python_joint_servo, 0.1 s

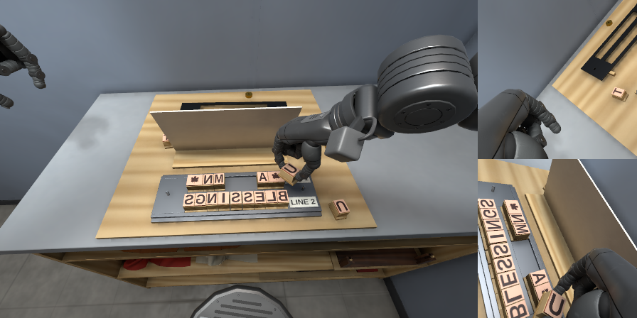R joints 127 45 -101 127 96 -56 36, 381 -58 963, -10 -2 -100, 64 77 -7, 14, tips 15 27 124, 15 67 125, 7 44 63, -10 43 56, -22 42 51. L joints 149 84 -96 111 100 -94 19, 388 398 1106, 0 0 -100, -98 18 0, 25, tips 15 -19 124, 15 -75 125, 6 -43 74, -9 -40 65, -21 -39 60. Torso joints 194. Base. Head 7 42. Camera 147 11 1272, 63 9 -77, 12 -99 -2
right.servo_j([2.212, 0.781, -1.763, 2.218, 1.677, -0.976, 0.626])
right.gripper.move(0.014)
right.move_thumb(0.015, 0.027, 0.124)
right.move_index(0.015, 0.067, 0.125)
right.move_middle(0.007, 0.044, 0.063)
right.move_ring(-0.010, 0.043, 0.056)
right.move_little(-0.022, 0.042, 0.051)
left.servo_j([2.595, 1.467, -1.668, 1.929, 1.739, -1.647, 0.333])
left.gripper.move(0.025)
left.move_thumb(0.015, -0.019, 0.124)
left.move_index(0.015, -0.075, 0.125)
left.move_middle(0.006, -0.043, 0.074)
left.move_ring(-0.009, -0.040, 0.065)
left.move_little(-0.021, -0.039, 0.060)
torso.move(0.194)
base.move(0.000, 0.000, 0.000)
head.move(0.120, 0.739)

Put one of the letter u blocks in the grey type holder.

right.servo_j([2.262, 0.671, -1.786, 2.228, 1.580, -1.020, 0.942])
right.gripper.move(0.000)
right.move_thumb(0.016, 0.038, 0.122)
right.move_index(0.017, 0.057, 0.123)
right.move_middle(0.007, 0.045, 0.063)
right.move_little(-0.021, 0.041, 0.052)
left.servo_j([2.596, 1.467, -1.667, 1.928, 1.740, -1.647, 0.333])
left.move_thumb(0.015, -0.018, 0.124)
